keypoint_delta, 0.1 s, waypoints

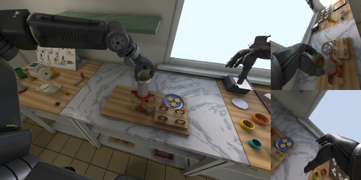R 344 220 300, 0 100 0, 25 0 97, 81, tips 13 -10 103, 18 89 104, 3 90 105, -11 90 102, -24 88 86. L 36 291 364, 0 100 0, -91 0 -41, 54, tips 14 -6 105, 21 -72 105, 5 -73 105, -8 -33 50, -18 -33 46. Base. Head 14 46. Camera 1360, 0 72 70, 100 0 0

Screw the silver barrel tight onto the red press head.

R500500500 L500500501510500542491500457t502461490i498520497m500520495r500500500l500500499 B500500500 E497500
